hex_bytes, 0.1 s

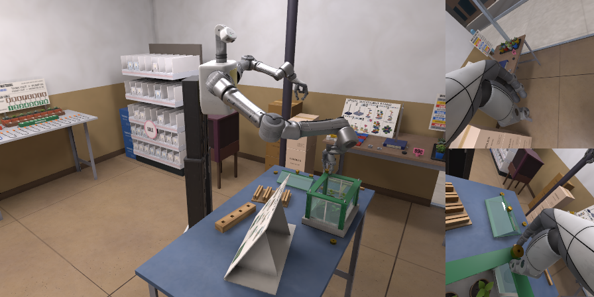R 514 666 1356, 1 100 0, -18 0 98, 17, tips 15 27 134, 17 74 135, 7 47 78, -11 44 71. L 543 466 2110, 0 100 0, -100 0 2, 18, tips 16 -34 134, 26 -68 135, 7 -68 135, -11 -44 71. Base. Camera 851, -1 37 93, 100 2 0

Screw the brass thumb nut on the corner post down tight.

8008008007F78057CAD6B8008008008008008007F97FF80D8008008007F97FD804800800800D42800800800800800800800800800800800800800800800
